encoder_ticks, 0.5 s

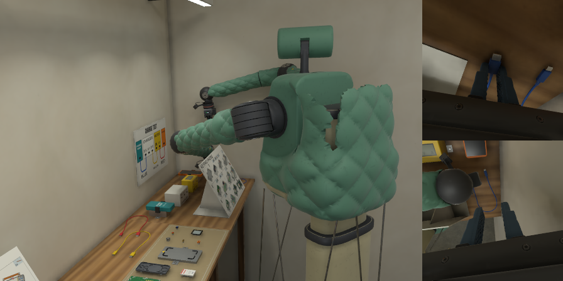R joints 106 23 -117 71 105 -79 -7, 976 -155 352, 2 -11 -99, 77 -63 9, 28. L joints 73 5 -99 53 -86 68 -80, 900 -125 14, -12 -17 -98, 80 -59 0, 15. Torso joints 808. Base. Camera -911 1048 791, 82 -52 -23, -54 -84 -3
3250,2312,715,2852,3240,1152,1963,28,2878,2105,919,2654,1071,2826,1140,15,808,0,0,2048

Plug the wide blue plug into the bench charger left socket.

3222,2293,723,2824,3233,1160,1943,28,2894,2134,919,2712,1066,2824,1192,0,808,0,0,2048
